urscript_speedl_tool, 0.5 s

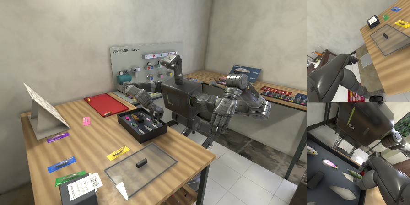R 14 545 937, 0 100 0, 83 0 56, 4, tips 16 34 124, 16 62 126, 7 45 63, -10 43 56, -22 42 51. L 291 408 646, 0 100 0, 66 0 75, 96, tips 15 12 123, 21 -106 124, 4 -106 125, -13 -107 122, -28 -104 102. Base. Camera 625, 0 41 91, 100 0 0

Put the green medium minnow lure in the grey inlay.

speedl(in_tool([0.000, 0.000, 0.051, 0.00, 0.00, -0.01]), a=5) # right
rq_move(255) # right
set_thumb([-0.003, -0.019, 0.005]) # right
set_index([-0.003, 0.017, 0.005]) # right
set_middle([0.000, 0.000, 0.000]) # right
set_ring([0.000, 0.000, 0.000]) # right
set_little([0.000, 0.000, 0.000]) # right
speedl(in_tool([0.001, 0.000, 0.000, 0.00, 0.00, 0.00]), a=5) # left
rq_move(0) # left
set_thumb([0.000, 0.000, 0.000]) # left
set_index([0.000, 0.000, 0.000]) # left
set_middle([0.000, 0.000, 0.000]) # left
set_ring([0.000, 0.000, 0.000]) # left
set_little([0.000, 0.000, 0.000]) # left
set_base([0.000, 0.000, 0.000])
